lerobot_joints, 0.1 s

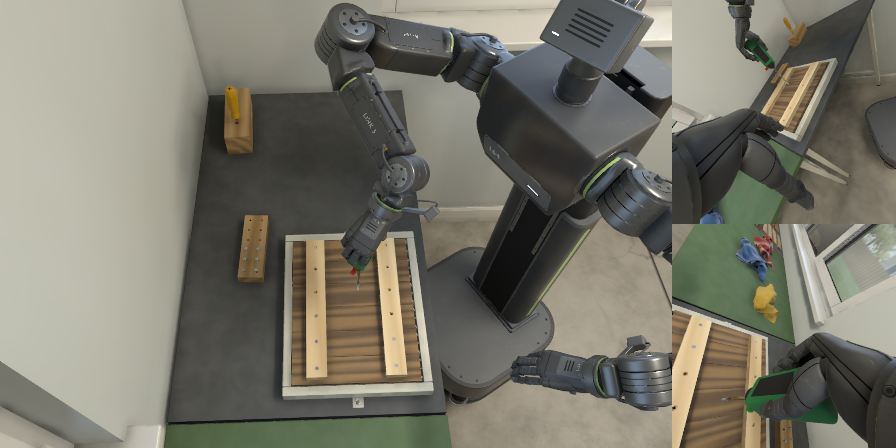R joints 114 26 -112 119 63 -67 74, 479 -25 1043, 7 -18 -98, 91 41 -1, 37, tips 13 2 104, 19 51 107, 2 53 108, -12 53 104, -28 45 93. L joints 116 108 -113 128 109 -68 -42, 332 342 1017, 0 0 -100, -50 87 0, 81, tips 13 10 103, 18 -89 104, 3 -90 105, -11 -90 102, -24 -88 86. Torso joints 746. Base. Camera 808 406 1993, -28 -46 -84, -85 53 0
{"right_j1.pos": 113.9, "right_j2.pos": 25.9, "right_j3.pos": -112.3, "right_j4.pos": 119.4, "right_j5.pos": 63.2, "right_j6.pos": -66.6, "right_j7.pos": 74.4, "right_grip.pos": 46, "right_thumb_x.pos": 12.8, "right_thumb_y.pos": 2.3, "right_thumb_z.pos": 104.2, "right_index_x.pos": 19.5, "right_index_y.pos": 51.3, "right_index_z.pos": 107.4, "right_middle_x.pos": 2.3, "right_middle_y.pos": 52.6, "right_middle_z.pos": 108.4, "right_ring_x.pos": -12.4, "right_ring_y.pos": 52.8, "right_ring_z.pos": 103.5, "right_little_x.pos": -28.0, "right_little_y.pos": 44.7, "right_little_z.pos": 92.9, "left_j1.pos": 115.5, "left_j2.pos": 108.3, "left_j3.pos": -112.6, "left_j4.pos": 128.2, "left_j5.pos": 109.2, "left_j6.pos": -67.5, "left_j7.pos": -42.5, "left_grip.pos": 100, "left_thumb_x.pos": 12.7, "left_thumb_y.pos": 10.4, "left_thumb_z.pos": 103.3, "left_index_x.pos": 17.7, "left_index_y.pos": -89.1, "left_index_z.pos": 104.2, "left_middle_x.pos": 3.3, "left_middle_y.pos": -89.5, "left_middle_z.pos": 105.2, "left_ring_x.pos": -10.5, "left_ring_y.pos": -90.1, "left_ring_z.pos": 102.1, "left_little_x.pos": -23.7, "left_little_y.pos": -87.9, "left_little_z.pos": 85.7, "t1.pos": 746.1, "forward.pos": 0.0, "left.pos": 0.0, "turn_left.pos": 0.0}

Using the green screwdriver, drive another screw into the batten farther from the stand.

{"right_j1.pos": 114.5, "right_j2.pos": 14.2, "right_j3.pos": -110.4, "right_j4.pos": 117.4, "right_j5.pos": 64.9, "right_j6.pos": -69.8, "right_j7.pos": 83.3, "right_grip.pos": 27, "right_thumb_x.pos": 14.3, "right_thumb_y.pos": 18.6, "right_thumb_z.pos": 102.9, "right_index_x.pos": 17.5, "right_index_y.pos": 41.3, "right_index_z.pos": 104.9, "right_middle_x.pos": 2.8, "right_middle_y.pos": 45.9, "right_middle_z.pos": 106.2, "right_ring_x.pos": -11.1, "right_ring_y.pos": 45.1, "right_ring_z.pos": 100.8, "right_little_x.pos": -22.8, "right_little_y.pos": 43.7, "right_little_z.pos": 92.5, "left_j1.pos": 115.5, "left_j2.pos": 108.4, "left_j3.pos": -112.6, "left_j4.pos": 128.3, "left_j5.pos": 109.2, "left_j6.pos": -67.4, "left_j7.pos": -42.5, "left_grip.pos": 100, "left_thumb_x.pos": 12.7, "left_thumb_y.pos": 10.4, "left_thumb_z.pos": 103.3, "left_index_x.pos": 17.7, "left_index_y.pos": -89.1, "left_index_z.pos": 104.2, "left_middle_x.pos": 3.3, "left_middle_y.pos": -89.5, "left_middle_z.pos": 105.2, "left_ring_x.pos": -10.5, "left_ring_y.pos": -90.1, "left_ring_z.pos": 102.1, "left_little_x.pos": -23.7, "left_little_y.pos": -87.9, "left_little_z.pos": 85.7, "t1.pos": 746.9, "forward.pos": 0.0, "left.pos": 0.3, "turn_left.pos": 0.0}
